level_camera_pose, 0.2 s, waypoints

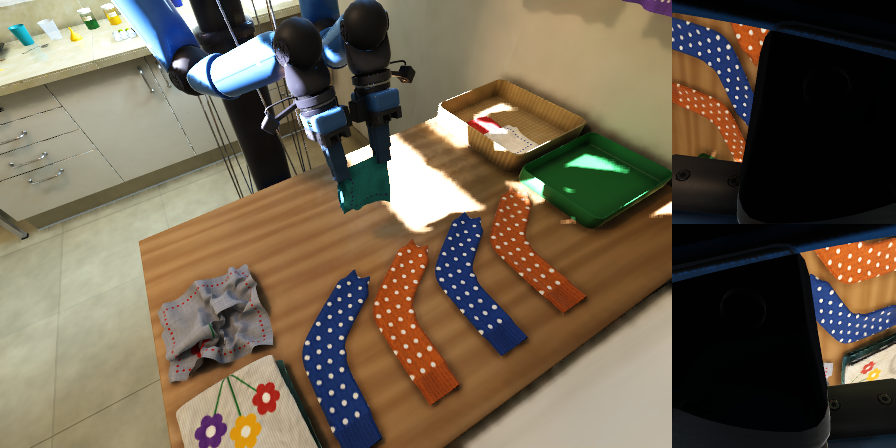R -26 405 458, 22 93 -28, 45 -36 -82, 2. L 57 405 502, 12 93 -34, -45 36 82, 2. Base. Camera 601, -7 77 63, 100 8 0
R494601364522593472545464418002 L514601376512593466455536582002 B500500500

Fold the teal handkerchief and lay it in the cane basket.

R494601365523593472545465418000 L514601376512593466455535582000
